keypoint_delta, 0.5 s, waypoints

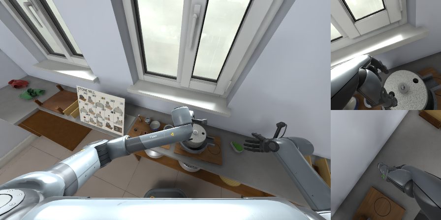R 455 602 278, -64 58 50, 68 73 1, 9, tips 71 87 86, 30 109 119, 6 116 126, -18 110 120. L 150 546 343, 26 96 -12, -19 -7 -98, 41, tips 16 -8 125, 27 -86 127, 6 -45 90, -13 -40 66. Base. Head 0 50. Camera 782, 0 77 64, 100 0 0

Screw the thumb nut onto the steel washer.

R500500500497497500503503500t500500500i500499500m500500500r500500500 L500500500490496447510504553t501520497i502481497m500439534r500500500 E501500
